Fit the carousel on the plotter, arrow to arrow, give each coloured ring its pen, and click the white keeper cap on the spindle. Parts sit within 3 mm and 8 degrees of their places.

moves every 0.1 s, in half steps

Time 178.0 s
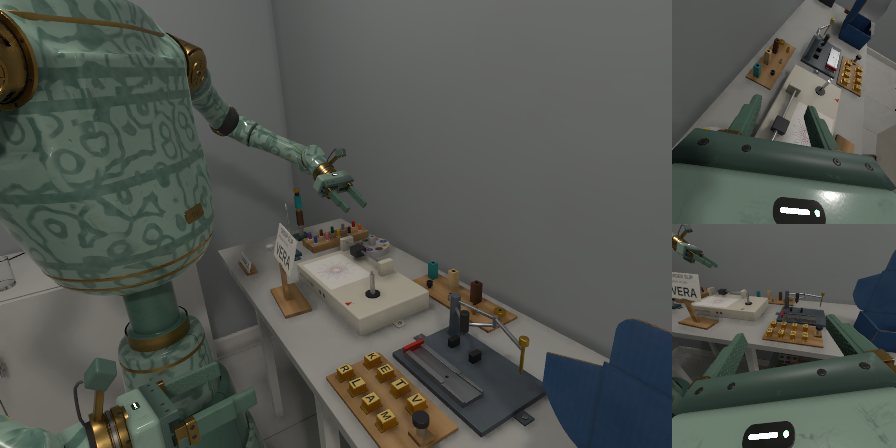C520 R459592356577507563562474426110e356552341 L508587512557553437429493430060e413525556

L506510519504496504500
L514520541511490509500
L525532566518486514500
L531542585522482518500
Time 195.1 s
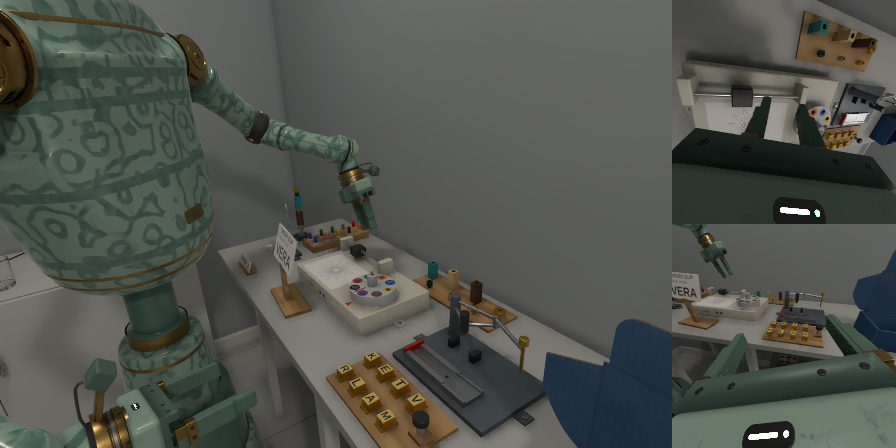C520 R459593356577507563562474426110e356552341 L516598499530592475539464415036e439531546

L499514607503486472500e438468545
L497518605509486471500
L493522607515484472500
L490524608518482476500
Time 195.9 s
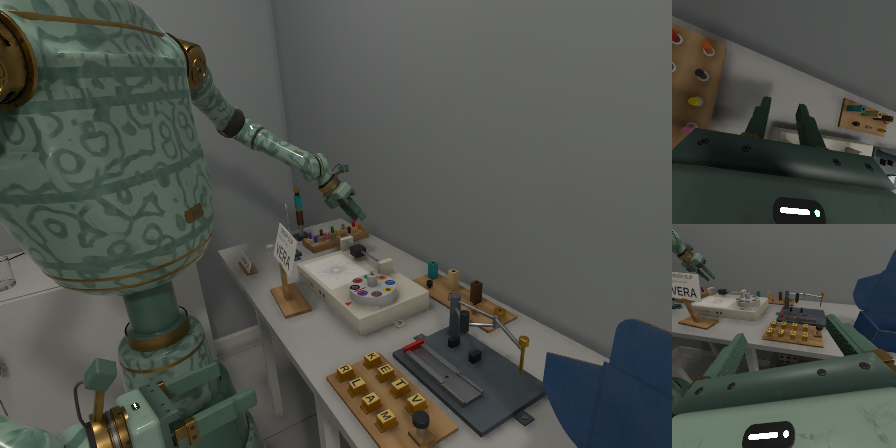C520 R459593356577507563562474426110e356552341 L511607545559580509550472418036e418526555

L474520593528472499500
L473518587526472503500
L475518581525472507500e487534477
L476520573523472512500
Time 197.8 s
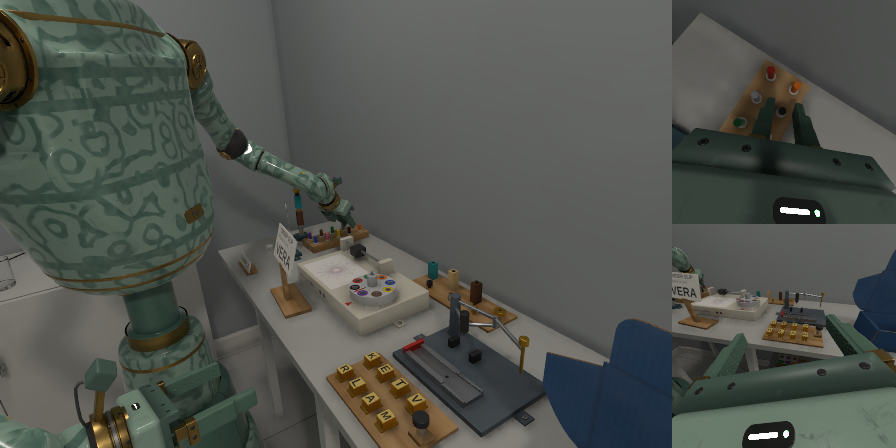C520 R459593356577507563562474426110e356552341 L503623572541578547575500434026e420541544

L500528500
L500514500
L500504500
hold
hold
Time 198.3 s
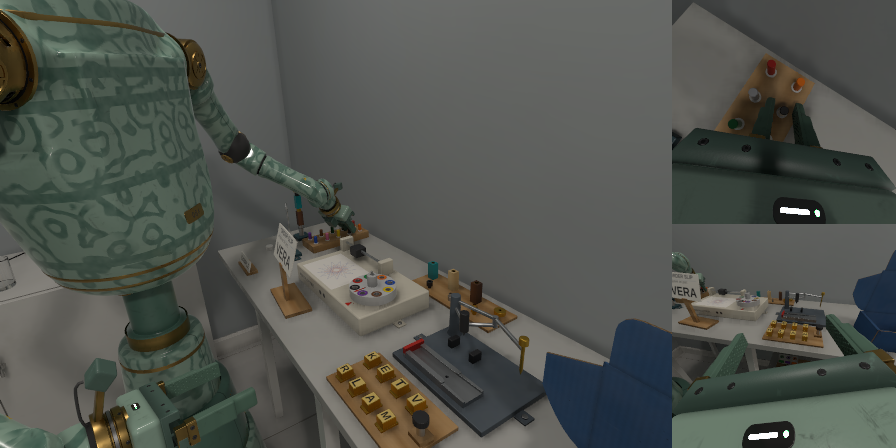C520 R459593356577507563562474426110e356552341 L504627572541578547575500434026e421543542

L500498500500500500474
hold
hold
L498500500
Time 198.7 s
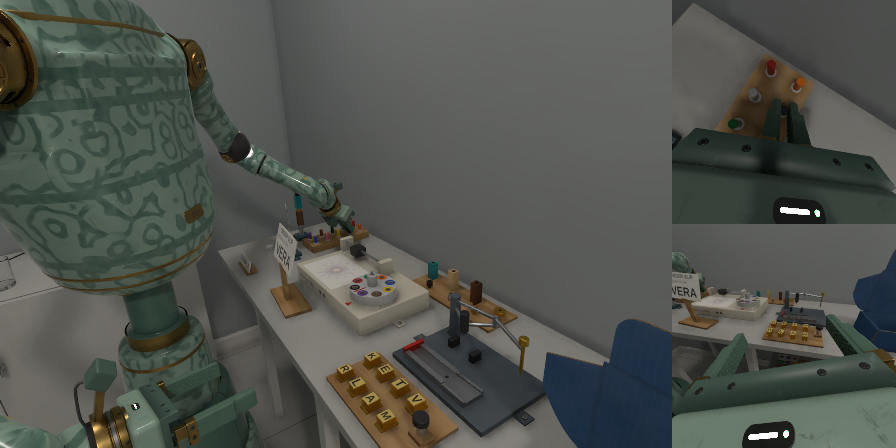C520 R459593355577507563562474426110e356552341 L504627572541578547575500434010e421543542

L498496500
L500476500
L500452500
L502424496
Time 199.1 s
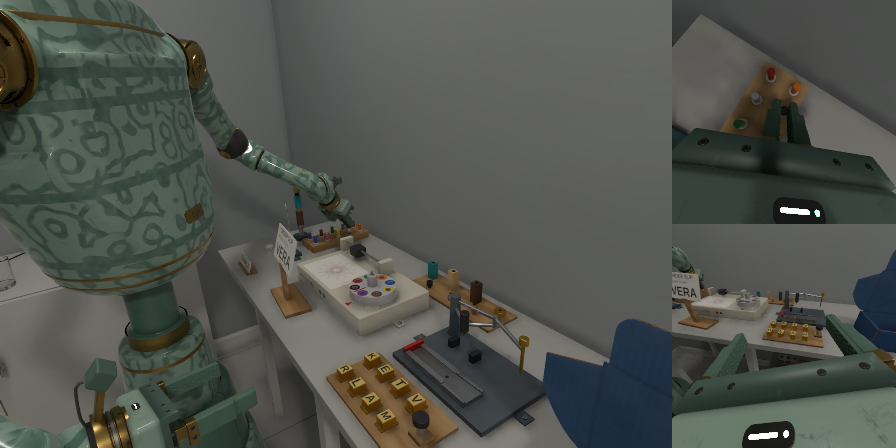C520 R459593356577507563562474426110e356552341 L503620572541578547575500434010e419540544

L501402490e472454541
L501396476e474456537
L502400460e481462528
L501412437500502500500e488480515
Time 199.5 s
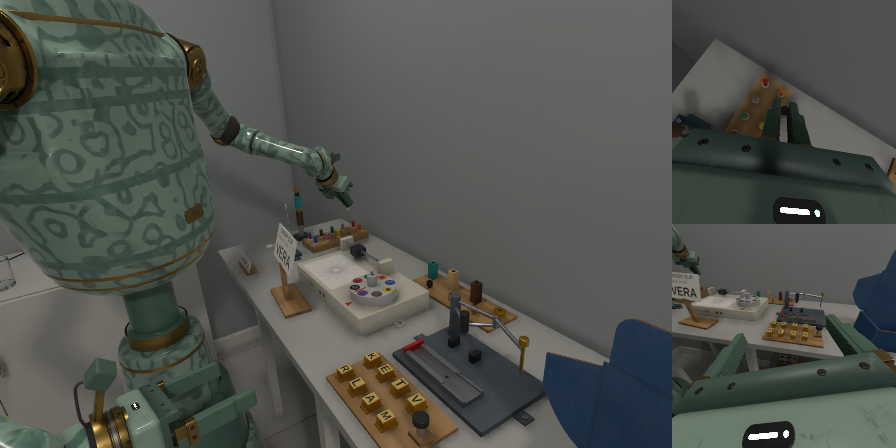C520 R459593356577507563562474426110e356552341 L504599565542578547575500434010e414531552

L499428420e494500501
L500448405e502522484
L501464397500502500500e511538471
L500480389e514552458
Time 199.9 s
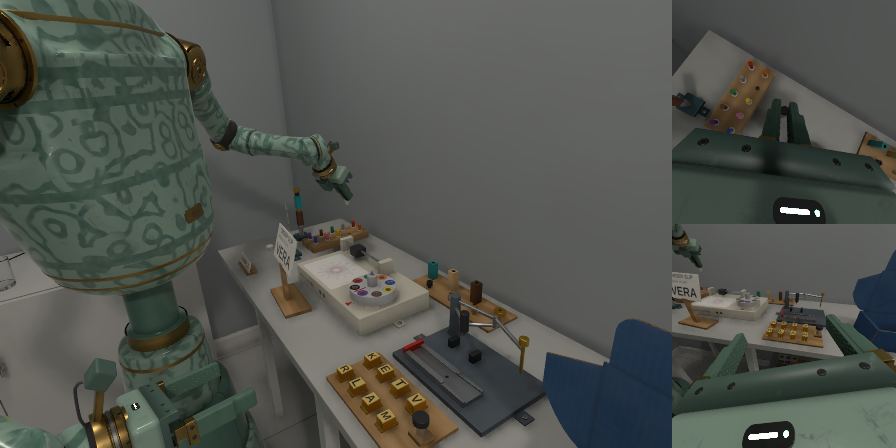C520 R459593356577507563562474426110e356552341 L503589545542578547574500433010e414535550

L502488387498504500500e518560448
L502494387e519562438
L500500387500502500500
L500500389500502500500
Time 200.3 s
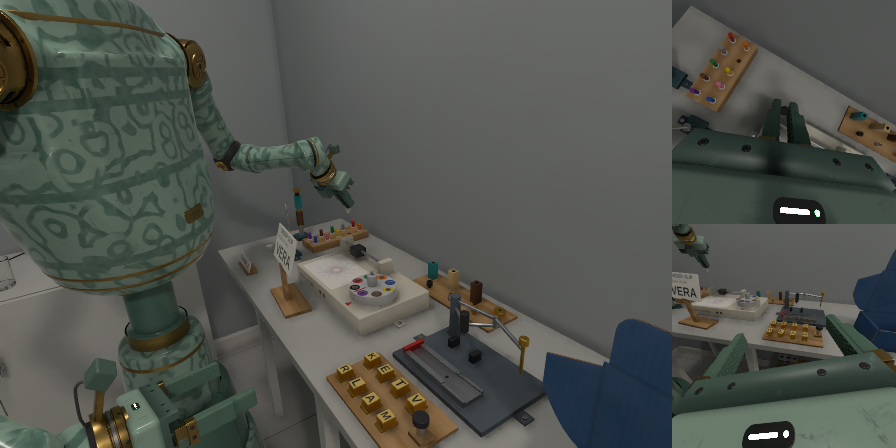C520 R459593355577507563562474426110e356552341 L503588521543578546573500431010e418548537

L500500389500504500500
L500502389
L500502387500504500500
L500500389
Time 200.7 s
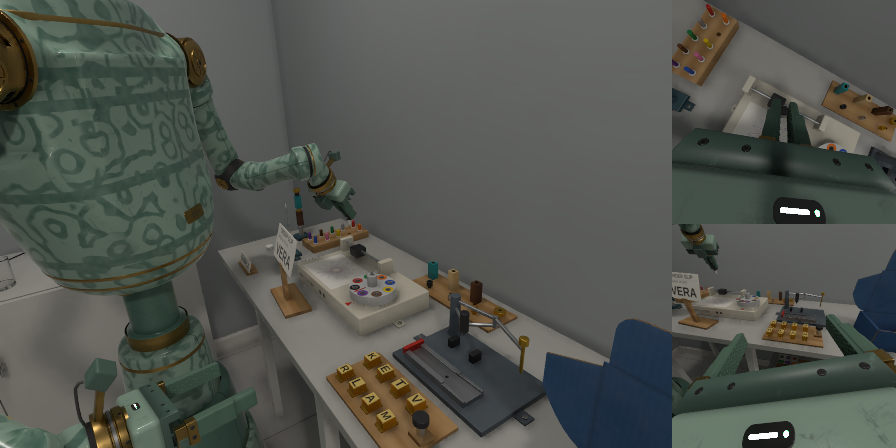C520 R459593355577507563562474426110e356552341 L504588497544578545571500430010e423558519

L498500390
L498500390500502500500
L500504389500504500500
L500512389498504500500
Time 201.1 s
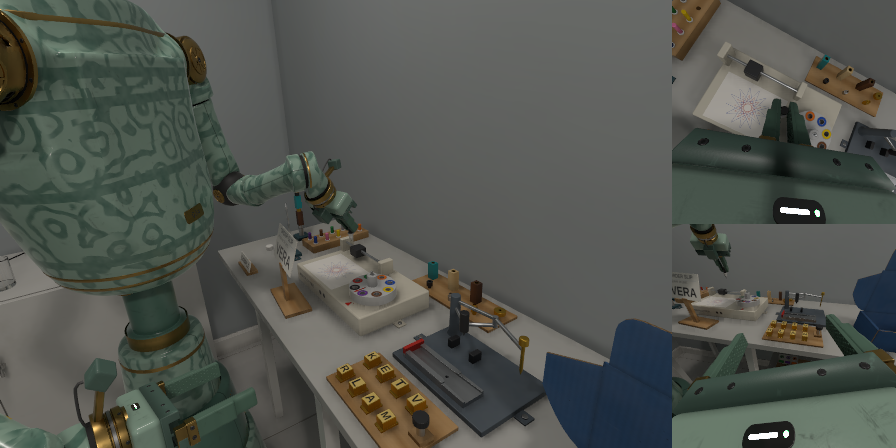C520 R459593355577507563562474426110e356552341 L504588473545578544570500429010e426563499

L499526396498504500500
L499550412
L498570430
L498570460
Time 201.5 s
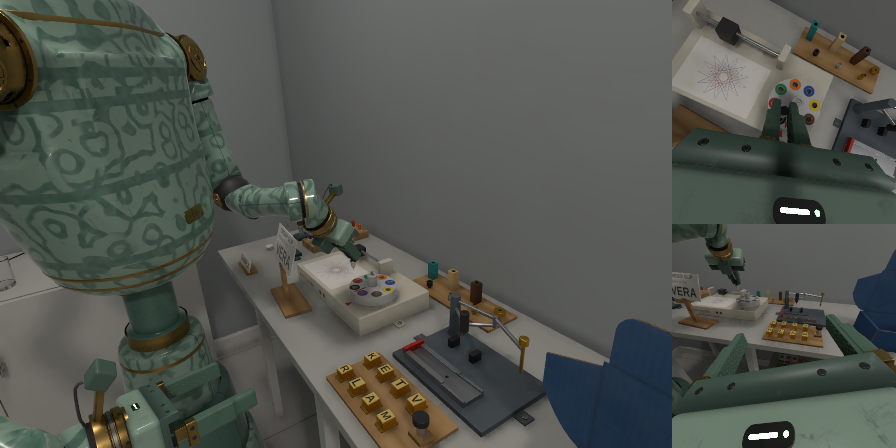C520 R459593355577507563562474426110e356552341 L503599455546578544569500428010e430563486

L498558486
L498540500
L498522502
L500510500
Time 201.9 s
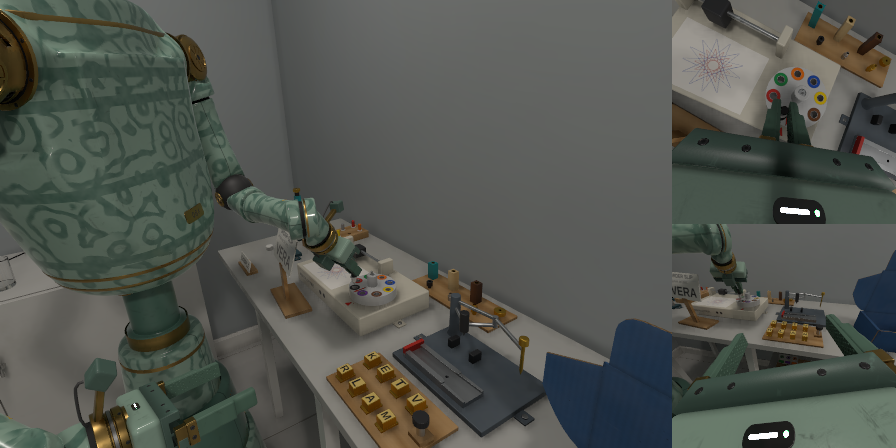C520 R459593356577507563562474426110e356552341 L503607455546578543569500427010e432563487

hold
hold
hold
L500508502
L500518502
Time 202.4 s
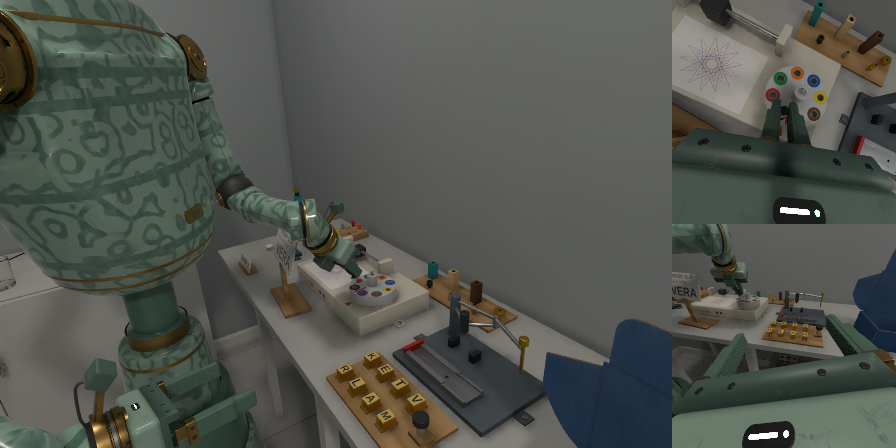C520 R459593355577507563562474426110e356552341 L504608454546578543569500427010e432563487

L500524502
L500524500500500500500
L500520500
L500514500
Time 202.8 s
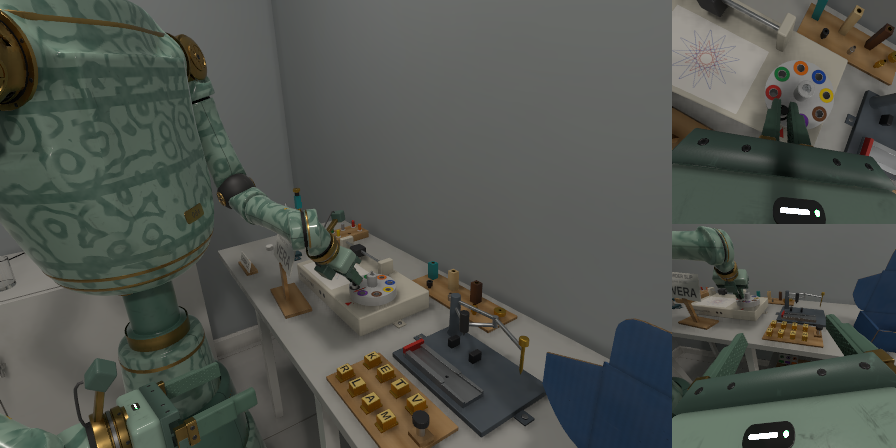C520 R459593355577507563562474426110e356552341 L504613455546578543569500427010e433562487

hold
L498502500
hold
hold
L500500500500500500516
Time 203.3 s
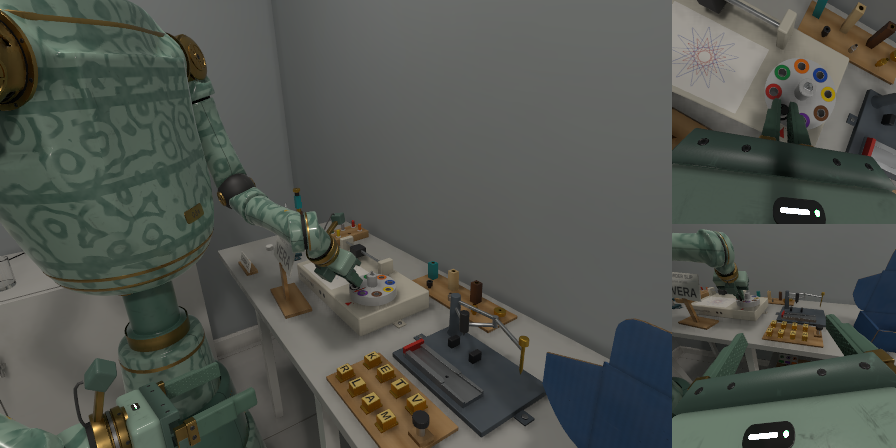C520 R459593355577507563562474426110e356552341 L504613455546578543569500427010e433562487

hold
hold
hold
L500496502
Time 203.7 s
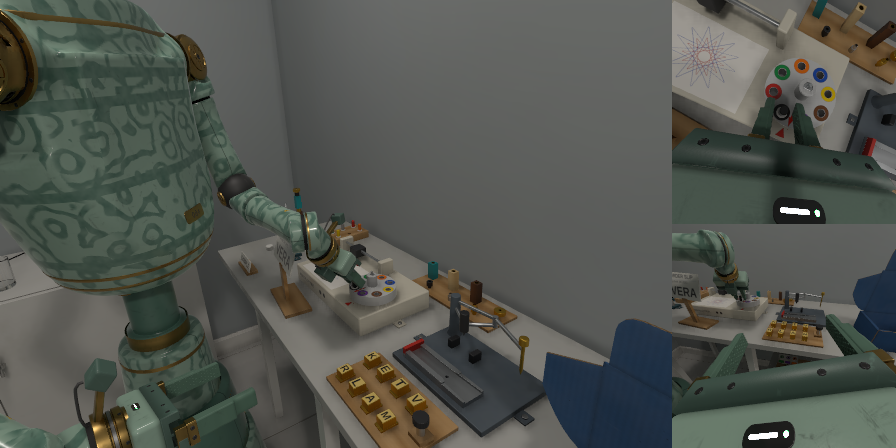C520 R459593355577507563562474426110e356552341 L504613455546578543569500427026e433562487

L500478502
L498454502
L499424508e490502501
L498404520e486502503
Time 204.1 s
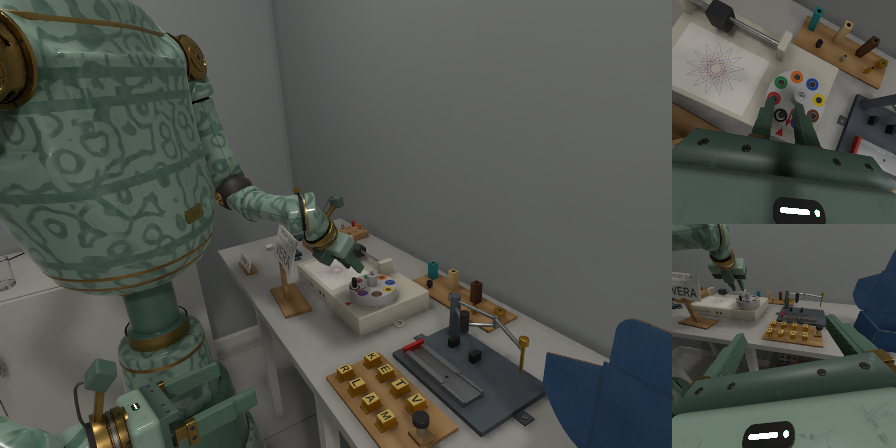C520 R459593355577507563562474426110e356552341 L503601456546578543569500427026e431563487

L496404541
L495414561
L491432583502494500500
L488448598502490500500
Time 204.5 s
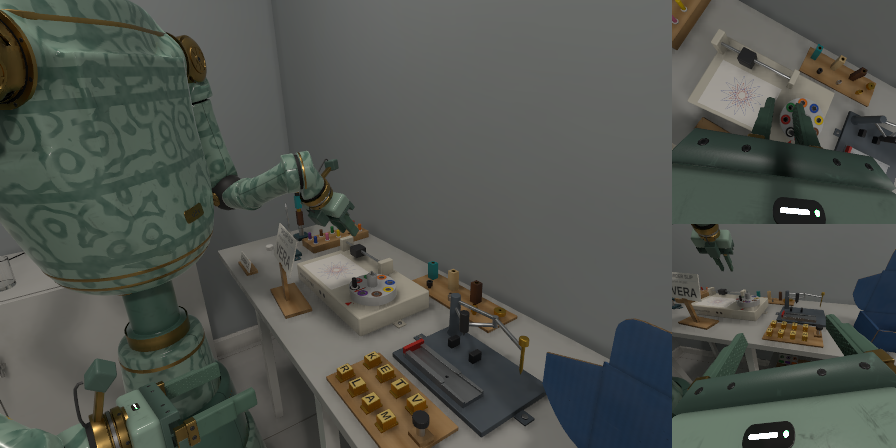C520 R459593355577507563562474426110e356552341 L502585470545578544570500429026e426564492

L487466606502488500500
L488480610502488500500
L486490612502488500500
L486494612500488500500
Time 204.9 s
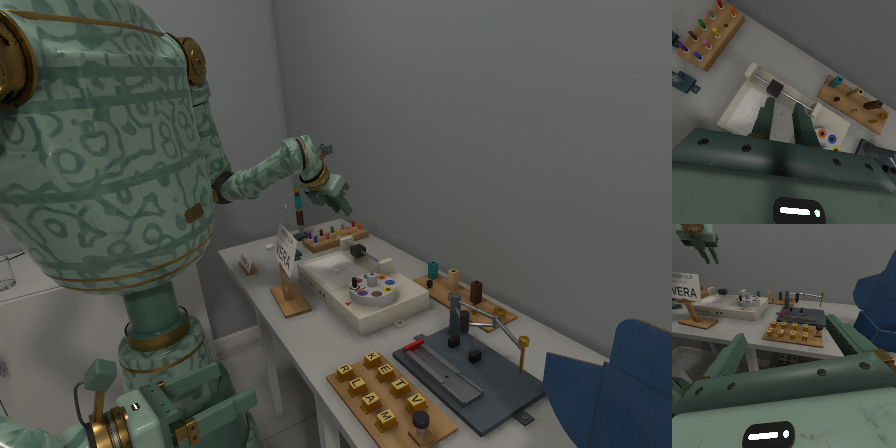C520 R459593355577507563562474426110e356552341 L499581493541578548576500435026e420563504

L486498610500488500500e474482577
L486498610502488500500
L486498610502490500500
L486500610500490500500
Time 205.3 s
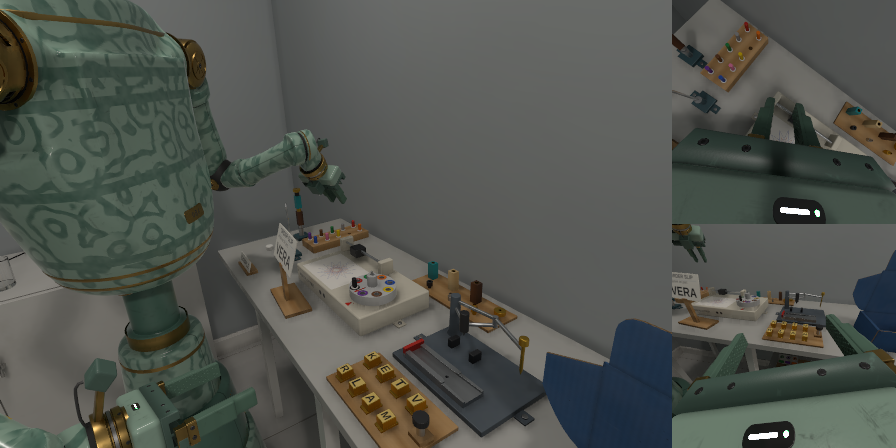C520 R459593355577507563562474426110e356552341 L496581517537578551581500441026e414558520

L486500610500488500500
L486502612500488500500
L486506610500488500500
L486510608500488500500
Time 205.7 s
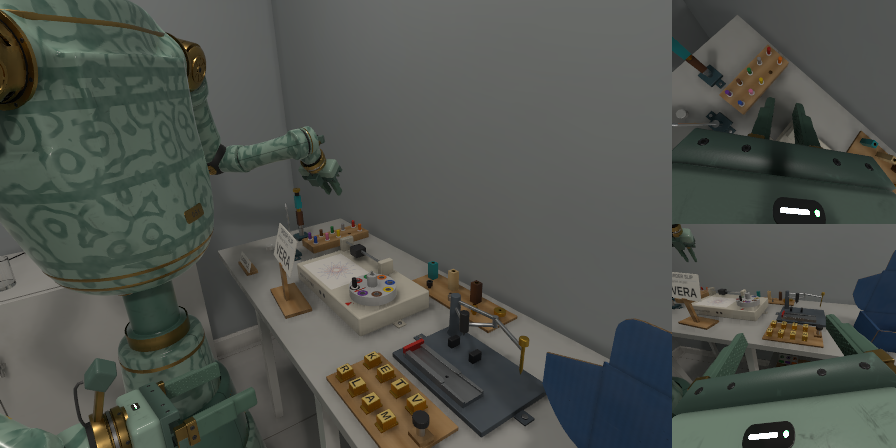C520 R459593355577507563562474426110e356552341 L493582541533578553586499449026e408549535

L486516608502488502500
L485524606502490500500
L485536602500492500500
L486548596500494500500
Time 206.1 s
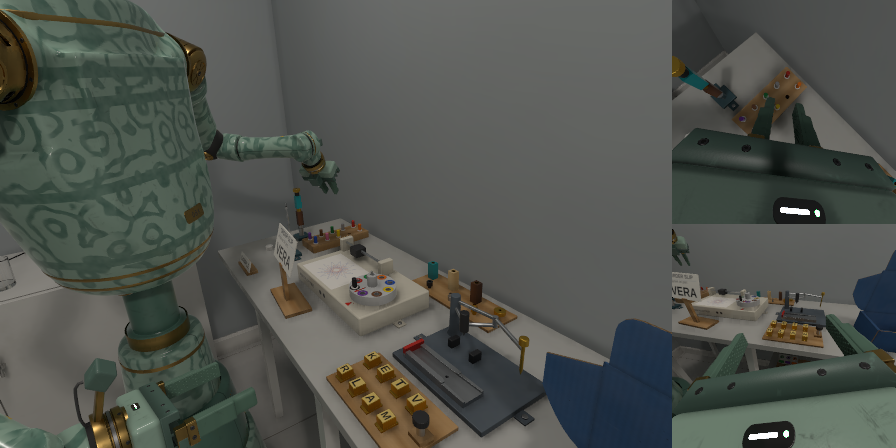C520 R459593355577507563562474426110e356552341 L490589563528578555589500454026e403540545

L489566582
L491582565502498500500
L492596541
L496604521
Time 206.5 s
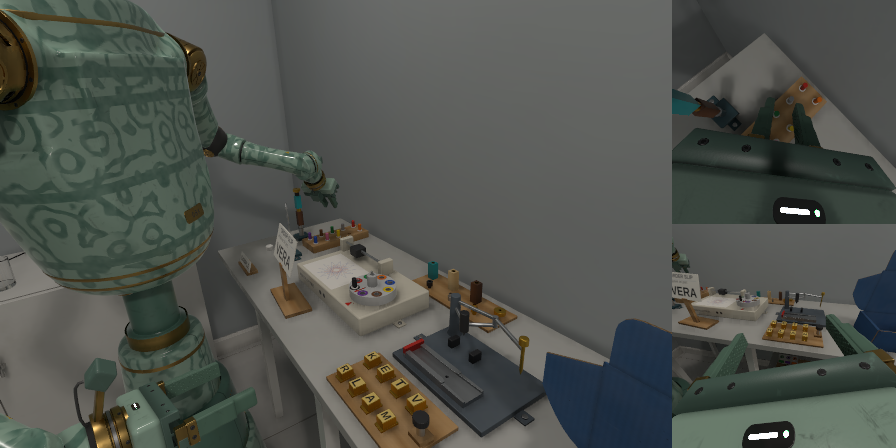C520 R459593356577507563562474426110e356552341 L488607576527578556590500456026e404538547

L497602506
L498594498
L499574494
L499552494
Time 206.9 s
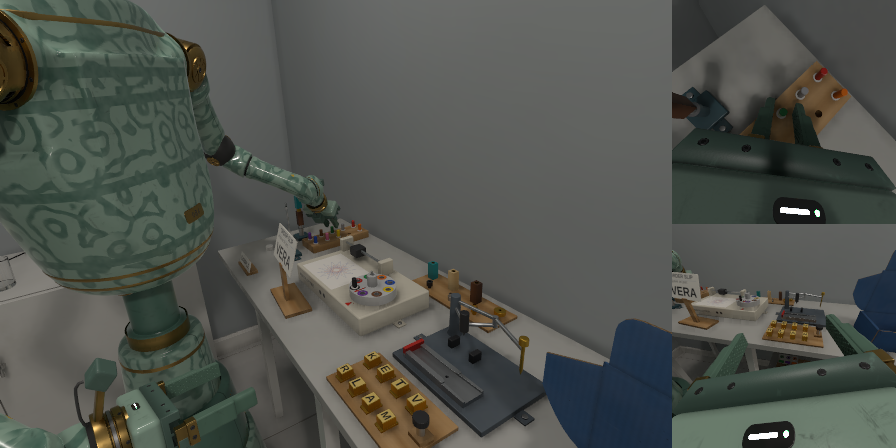C520 R459593356577507563562474426110e356552341 L488625576528578557590500456026e410544541

L500528496
L502510496
hold
hold
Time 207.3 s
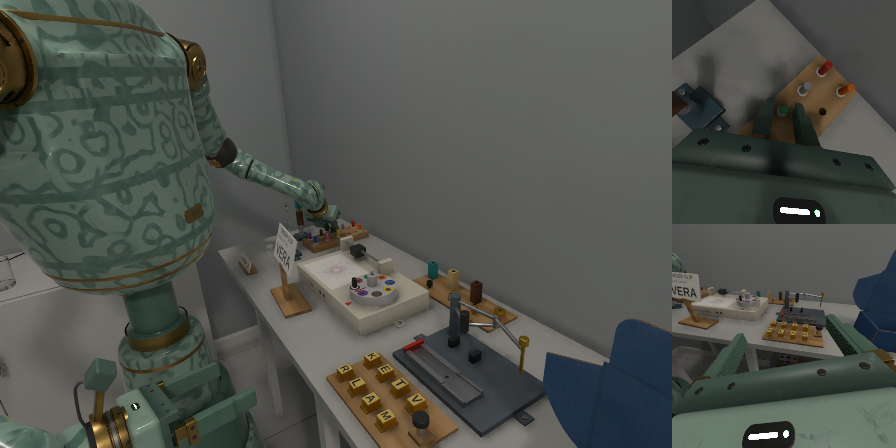C520 R459593355577507563562474426110e356552341 L488627576528578556590500455026e412546540

L500498498500500500474
L502496500
L502478498e490498503
L502454498e479488512
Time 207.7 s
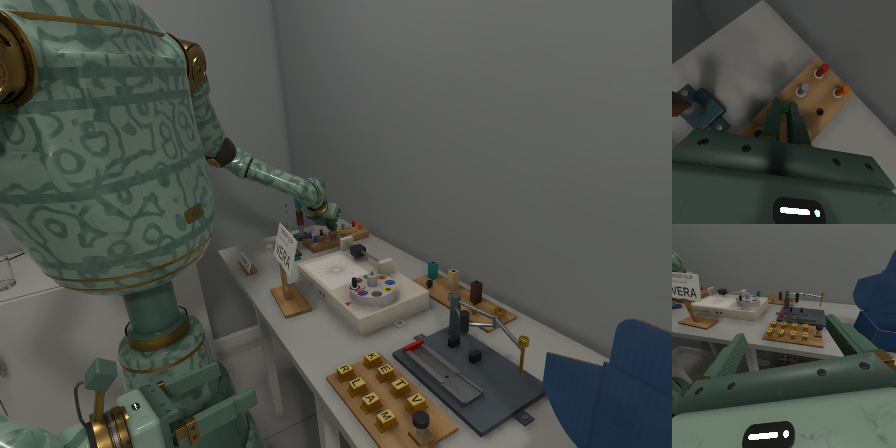C520 R459593356577507563562474426110e356552341 L488624576528578556590500456010e411545540

L502426496e472476523
L503406492e471470527
L505404471e476480519
L511410451500502500500e485492506
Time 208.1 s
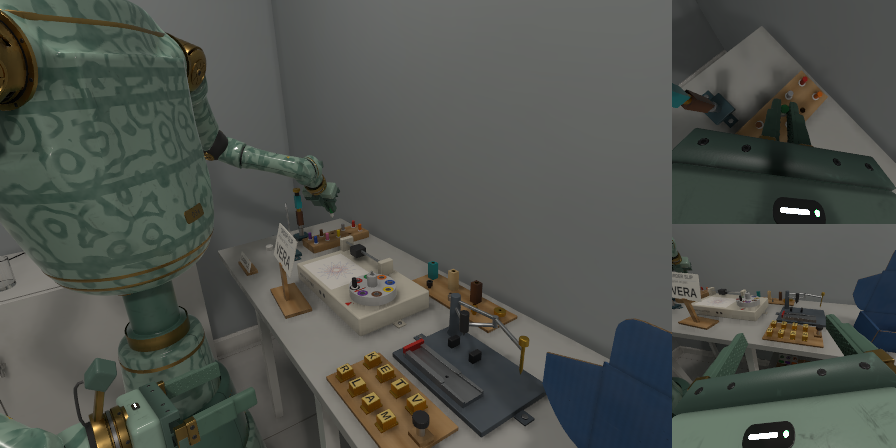C520 R459593356577507563562474426110e356552341 L489605571528578556589500455010e405540545

L516430428500510500500e491504495
L520450409500518500500
L523472399500522500500
L527486393498524500500
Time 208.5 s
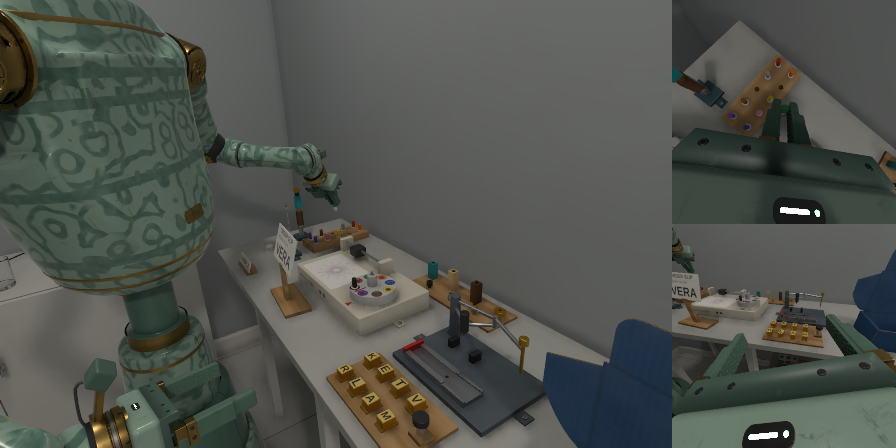C520 R459593355577507563562474426110e356552341 L494595552535578552583500444010e404542543

L527496393498524500500
L526498391500526500500
L524500391500526500500
L524500391500524500500
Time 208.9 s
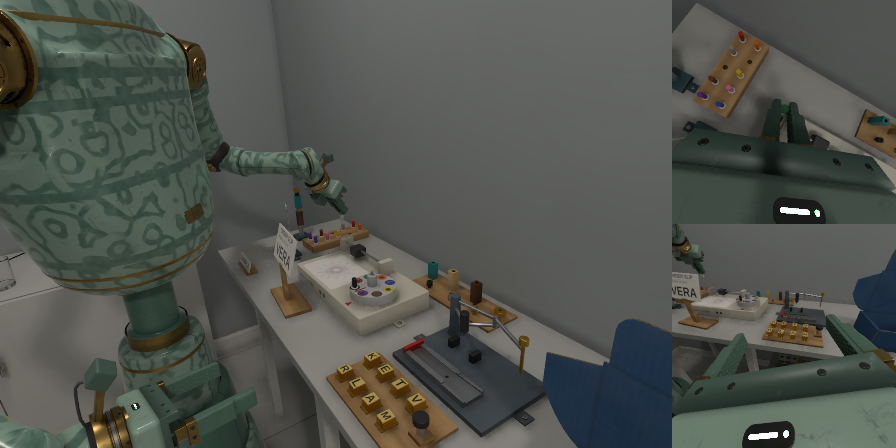C520 R459593355577507563562474426110e356552341 L499595529544578545571500430010e409548537

L524502391498524500500
L524500391498524500500e527530455
L522500391498526500500e527528453
L524500391500526500500
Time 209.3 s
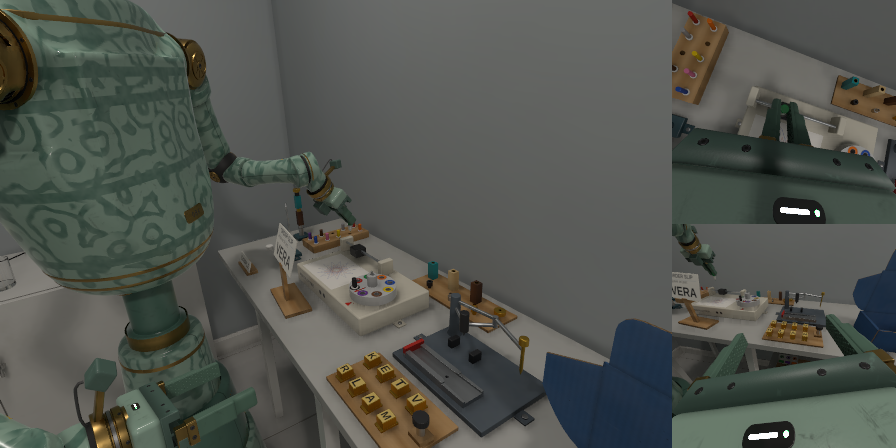C520 R459593355577507563562474426110e356552341 L504595505551578536557500418010e415554527

L524502391500524500500
L524500391498524500500
L522500391498524500500
L522504391500524500500
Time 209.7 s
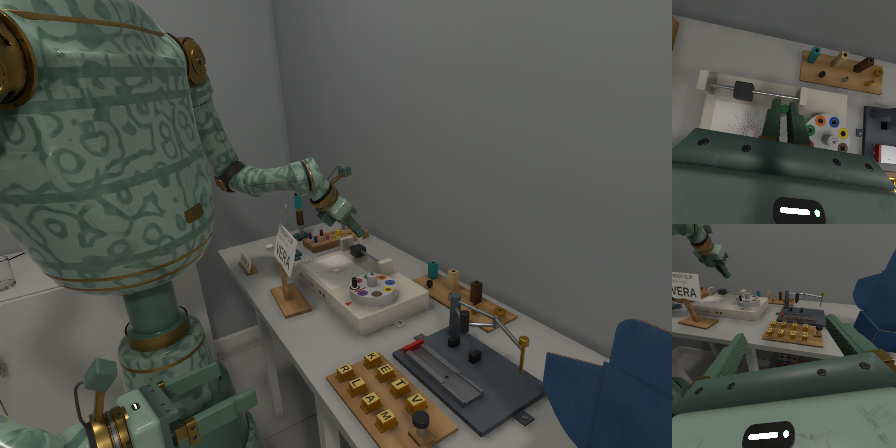C520 R459593355577507563562474426110e356552341 L510595482556578527542501409010e423559517

L521518399500522498500
L518534410498520498500
L512546442498512500500
L503548475
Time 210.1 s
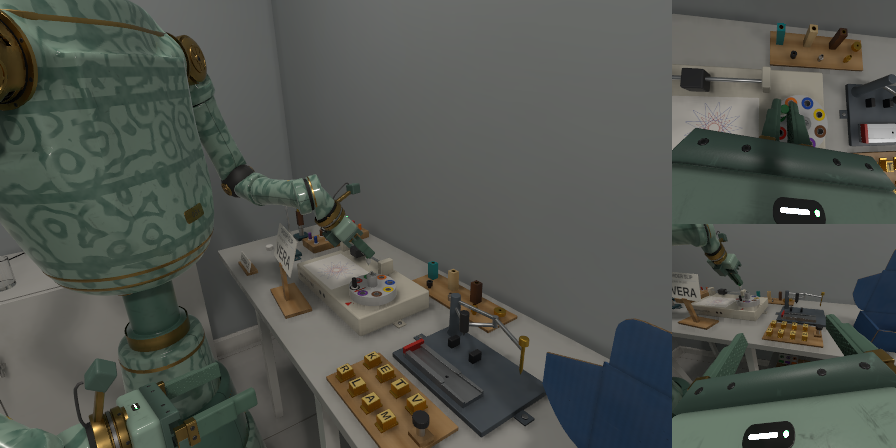C520 R459593355577507563562474426110e356552341 L513603466559578520532501405010e430560508

L499536494
L498520500
L498508502
hold
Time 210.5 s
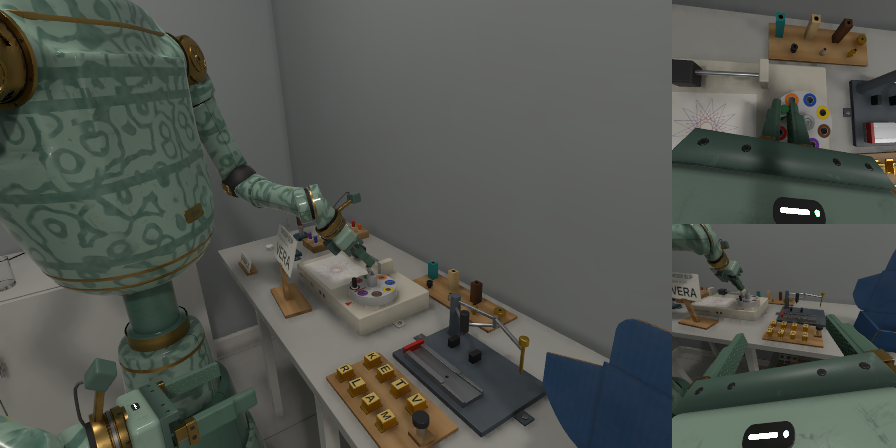C520 R459593355577507563562474426110e356552341 L513607466559578520532500405010e430560507

hold
L500500500
hold
L498502502
L496506502
L498510502
L498514502
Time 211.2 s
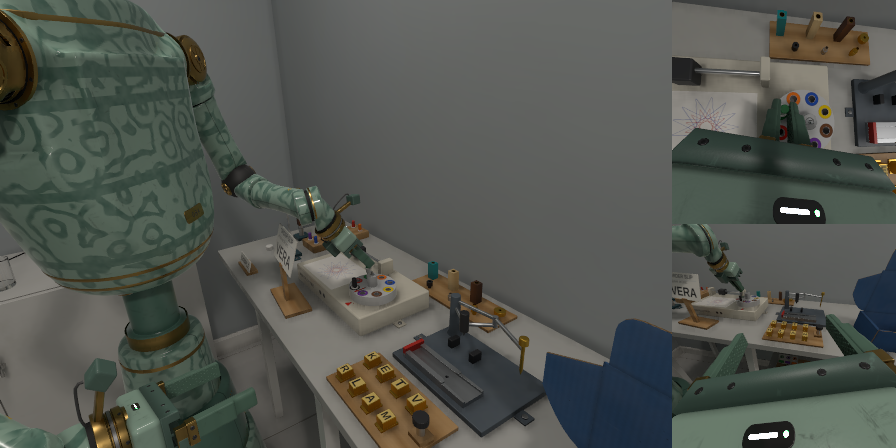C520 R459593355577507563562474426110e356552341 L513608466559578520532500405010e430560508

L500520502
L500522500
L500518500
L500514500
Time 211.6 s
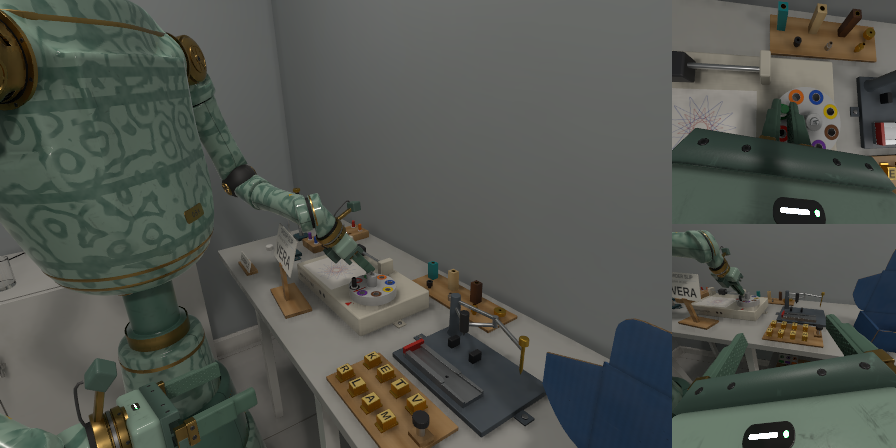C520 R459593355577507563562474426110e356552341 L513612466559578520532500405010e430560508

hold
L500502500
hold
hold
L500500500500500500516
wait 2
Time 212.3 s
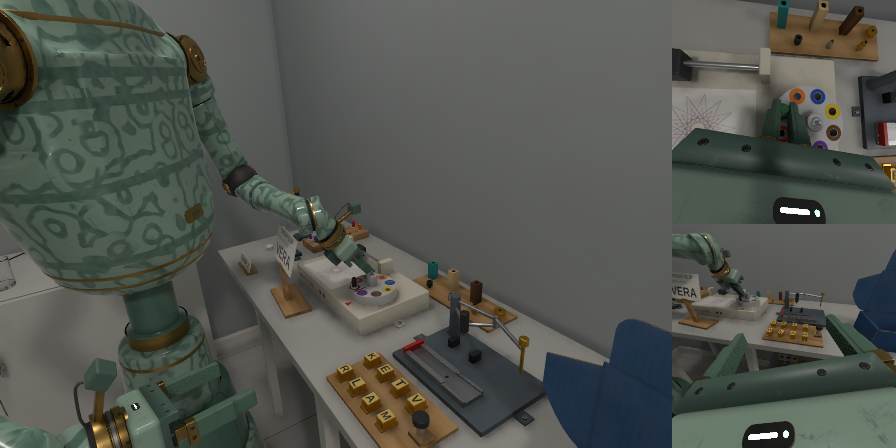C520 R459593355577507563562474426110e356552341 L513613466559578520532500405010e431560507

hold
hold
hold
L500486500
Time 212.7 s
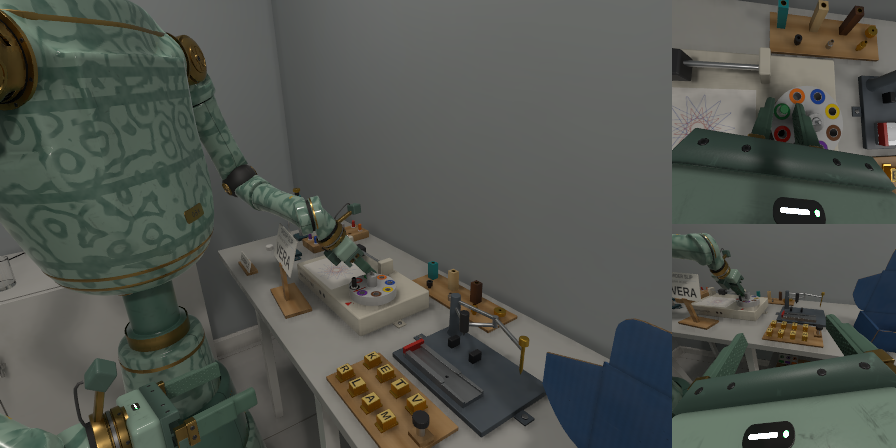C520 R459593355577507563562474426110e356552341 L513613466559578520532500405026e431560507

L500466502
L496454521500496500500
L490454555500490500500
L485468586500486500500
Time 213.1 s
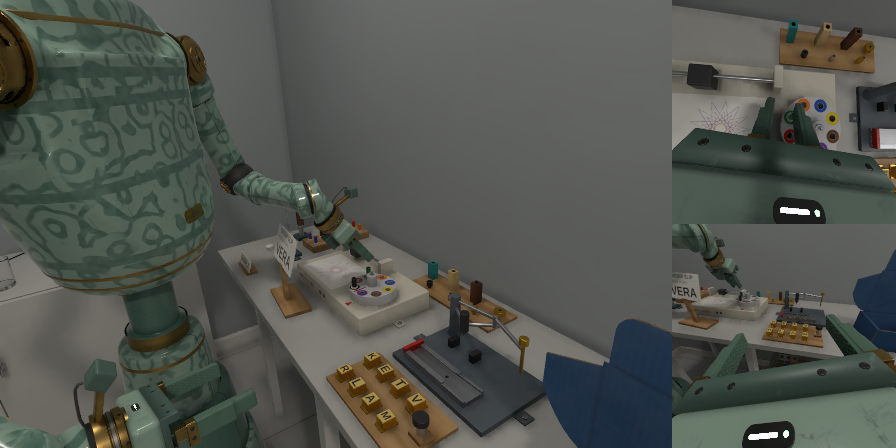C520 R459593355577507563562474426110e356552341 L511604474558578522536500407026e428560511

L481484603500482500500
L480496611502480500500
L480500611502480500500
L480500611502478500500
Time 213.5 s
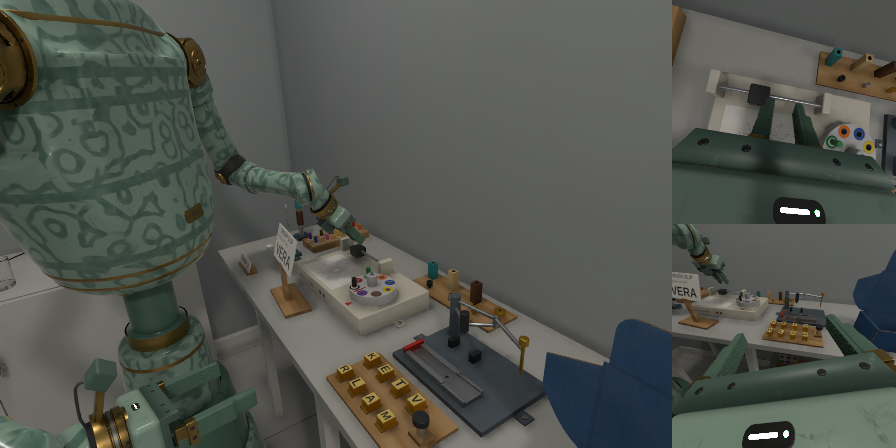C520 R459593355577507563562474426110e356552341 L507603497555578531549500413026e421555524

L480498609500478500500
L480500609500478500500
L480500611502480500500e471470545
L480500609502480500500
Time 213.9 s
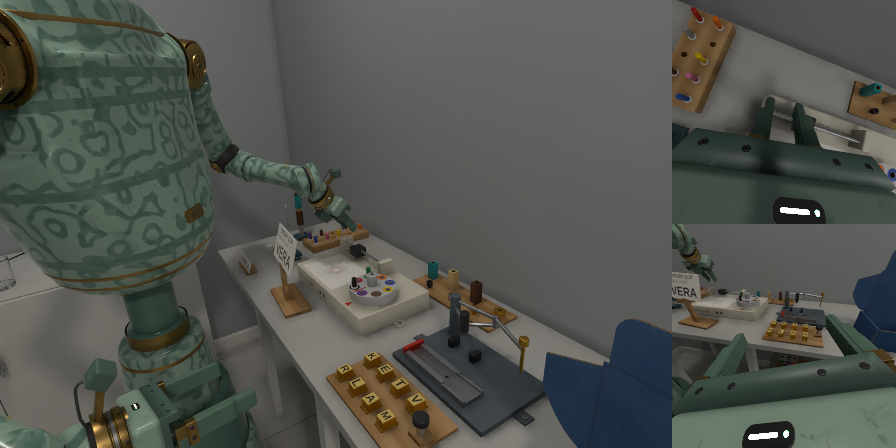C520 R459593355577507563562474426110e356552341 L503604521549578539562500421026e415549535

L478498609502478500500
L478498609500478500500
L478498609500480500500
L478502609500480500500
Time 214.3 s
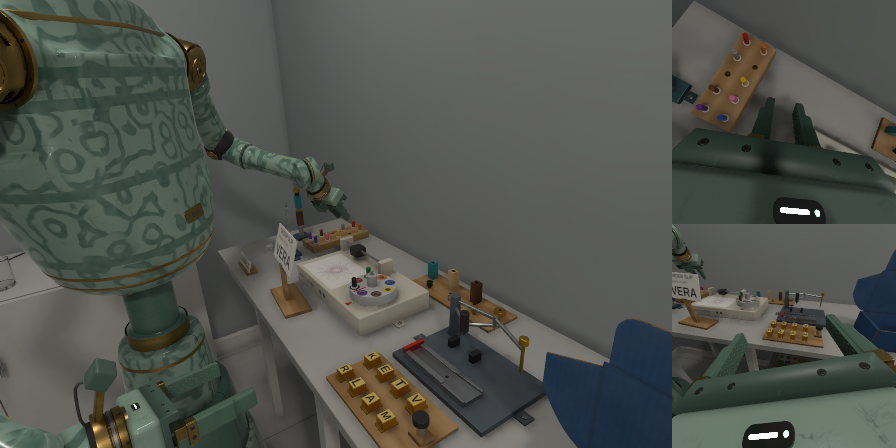C520 R459593356577507563562474426110e356552341 L498603544543578546573500432026e410541545

L479510607502478500500
L481526601502482500500
L483550586502488500500
L487570562
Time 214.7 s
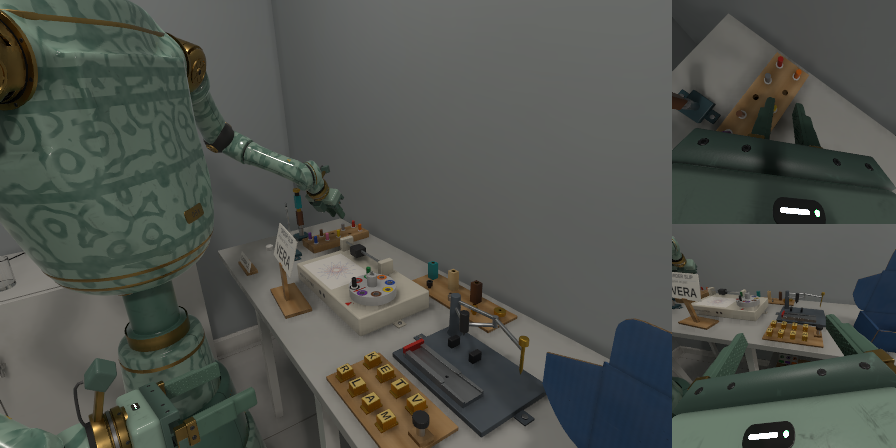C520 R459593355577507563562474426110e356552341 L494611564538577551580500440026e410536549

L493582529500498500500
L497576506
L500560498
L500538496
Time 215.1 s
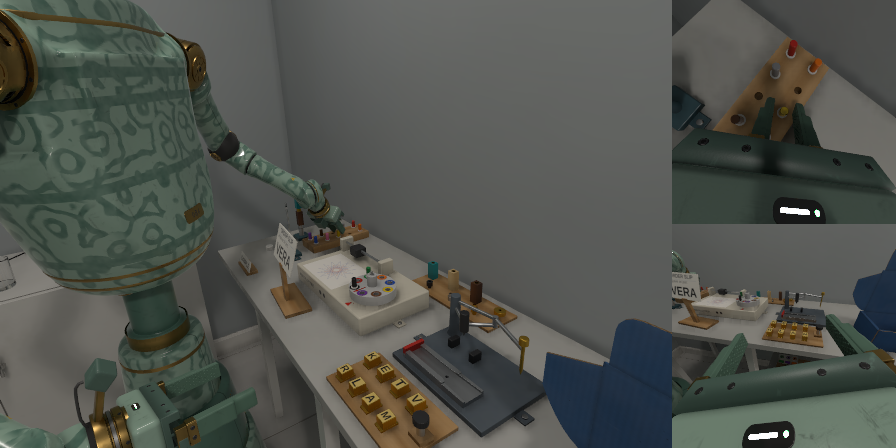C520 R459593355577507563562474426110e356552341 L494626566537577551581500441026e413542544

L500516496
hold
L500500498
hold
L500500498500500500474
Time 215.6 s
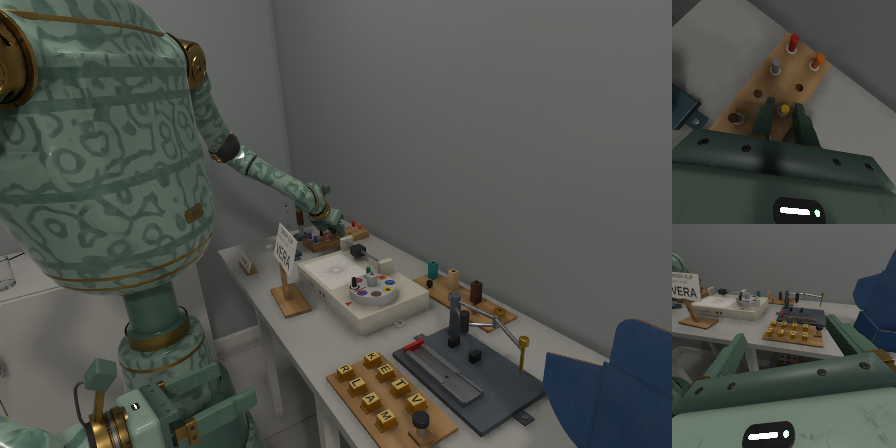C520 R459593355577507563562474426110e356552341 L494627566538577551580500441026e414543543

hold
L502486500
L502464500e487488511
L502438498
